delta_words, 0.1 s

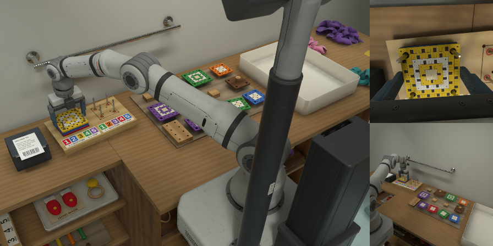R -413 934 1133, -3 100 4, 80 0 60, 103. Base. Camera 994, 1 64 77, 100 -2 0

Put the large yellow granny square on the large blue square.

R down 4 tipaway 0 close 10 B500500500
